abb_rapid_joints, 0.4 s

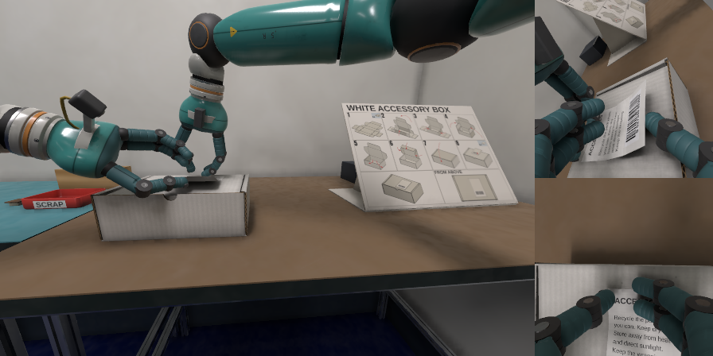R joints 117 21 -70 68 -100 76 -23, 583 152 904, 25 26 -93, 13 -96 -23, 16, tips 0 -17 145, 12 16 147, -12 16 147. L joints 103 97 -100 127 51 11 76, 494 151 915, 48 -81 -34, -73 -15 -66, 36, tips 0 27 146, 12 -26 147, -12 -26 147. Torso joints 386. Base. Head 0 12. Camera 188 0 964, 98 0 -21, 0 -100 0
T_ROB_R: MoveAbsJ [117.2,21.1,-70.2,68.3,-100.3,75.5,-22.8], vmax, fine, tool0;
T_ROB_R: g_MoveTo 15.6;
T_ROB_R: Set_thumb [0.0,-16.8,145.4];
T_ROB_R: Set_index [11.5,15.6,146.8];
T_ROB_R: Set_middle [-11.5,16.1,146.6];
T_ROB_L: MoveAbsJ [102.6,97.5,-100.3,127.4,50.7,11.0,75.8], vmax, fine, tool0;
T_ROB_L: g_MoveTo 35.8;
T_ROB_L: Set_thumb [0.0,27.3,145.6];
T_ROB_L: Set_index [11.5,-25.7,146.5];
T_ROB_L: Set_middle [-11.5,-25.5,146.6];
Set_torso [386.2];
Set_base [0.0,0.0,0.0];
Set_head [-0.1,12.1];

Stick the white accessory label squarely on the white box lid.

T_ROB_R: MoveAbsJ [116.5,21.1,-70.6,68.1,-100.8,75.0,-23.0], vmax, fine, tool0;
T_ROB_R: g_MoveTo 24.8;
T_ROB_R: Set_thumb [0.0,-16.7,145.8];
T_ROB_R: Set_index [11.5,15.4,146.4];
T_ROB_R: Set_middle [-11.5,34.9,151.0];
T_ROB_L: MoveAbsJ [100.8,98.9,-98.9,129.4,52.4,10.6,73.5], vmax, fine, tool0;
T_ROB_L: g_MoveTo 35.6;
T_ROB_L: Set_thumb [0.0,27.5,145.8];
T_ROB_L: Set_index [11.5,-25.8,146.5];
T_ROB_L: Set_middle [-11.5,-25.7,146.5];
Set_base [0.0,-0.1,0.0];
Set_head [-0.2,12.3];
